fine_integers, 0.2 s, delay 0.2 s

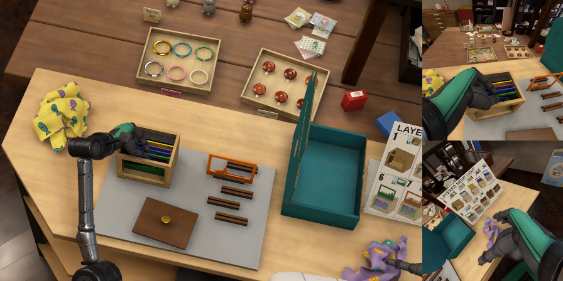R 418 -142 299, 42 63 -65, 62 -73 -31, 96, tips 15 -12 123, 21 106 124, 4 106 125, -13 107 122, -28 104 102. L 476 569 137, 21 -57 -80, -94 -35 0, 0, tips 15 -35 125, 16 -56 126, 7 -44 67, -10 -42 59, -22 -40 54. Base. Camera -384 110 1694, 52 17 -84, 43 -90 9
41801,-14193,29873,-23529,-6853,-8593,9600,1492,-1203,12306,2112,10565,12424,394,10633,12532,-1256,10668,12163,-2814,10436,10223,47587,56916,13718,21931,-15306,7440,0,1532,-3523,12461,1635,-5568,12551,659,-4404,6680,-1012,-4151,5892,-2175,-4035,5391,0,0,0

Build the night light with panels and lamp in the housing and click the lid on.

41806,-14198,29871,-23527,-6853,-8596,9600,1492,-1200,12307,2112,10562,12425,393,10631,12533,-1256,10666,12164,-2814,10435,10224,47581,56905,13920,21933,-15304,7438,359,1539,-3302,12460,1507,-6158,12516,661,-4283,7178,-1000,-3992,6323,-2075,-3835,5691,8,-3,-1
